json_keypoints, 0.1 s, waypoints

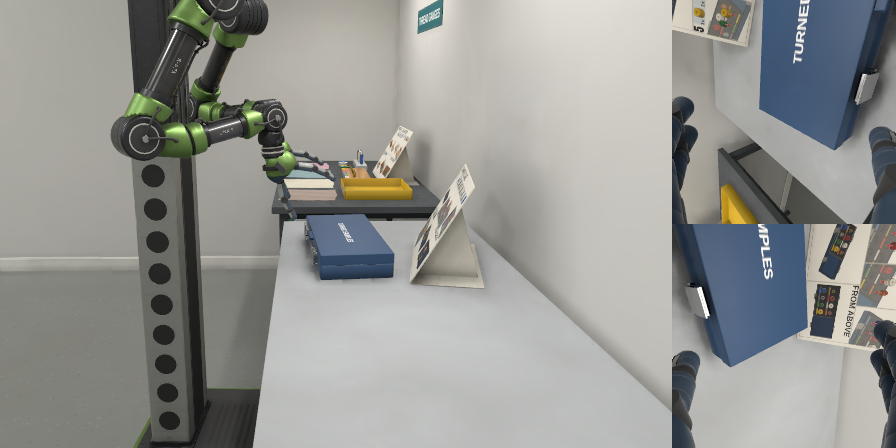R 306 -123 1036, 70 10 -70, 70 10 71, 126, tips 0 -75 146, 12 74 147, -12 74 146. L 265 169 1035, 70 10 -71, -70 -10 -71, 126, tips 0 76 146, 12 -74 146, -12 -74 147. Base. Camera 383 -1708 1351, -1 97 -24, 100 1 1
{"right": {"points": [221.1, -134.3, 1120.3, 254.5, -129.8, 983.9, 356.5, -115.8, 1087.6], "thumb": [0.0, -74.8, 145.7], "index": [11.5, 73.8, 146.6], "middle": [-11.5, 74.2, 146.4]}, "left": {"points": [181.0, 158.0, 1119.9, 214.1, 162.2, 983.5, 316.2, 176.8, 1086.9], "thumb": [0.0, 75.6, 145.8], "index": [11.5, -74.0, 146.5], "middle": [-11.5, -74.1, 146.5]}, "base": [0.0, 0.0, 0.000]}

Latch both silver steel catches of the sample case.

{"done": true}
